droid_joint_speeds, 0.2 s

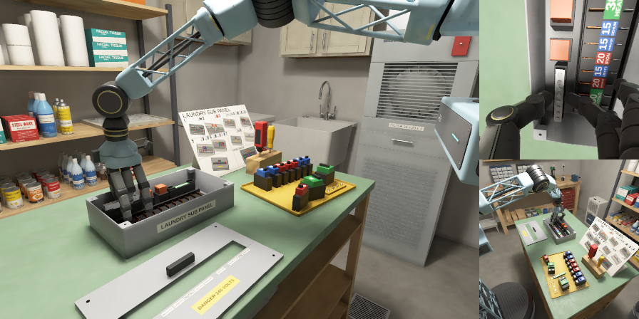R joints 7 73 39 69 -54 51 -125, 898 180 80, 10 -2 -99, -97 21 -10, 18, tips 0 -22 175, 30 95 176, 0 19 178, -30 94 176. Torso joints 706. Camera 252 626 424, 47 -82 -31, -86 -50 1

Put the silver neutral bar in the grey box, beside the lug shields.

[0.01, -0.05, 0.01, 0.03, 0.02, 0.03, 0.00, 0.87, 0.000, 0.000, 0.000, 0.000, 0.005, -0.003, 0.000, 0.000, 0.000, 0.000, 0.000, 0.000, 0.000]
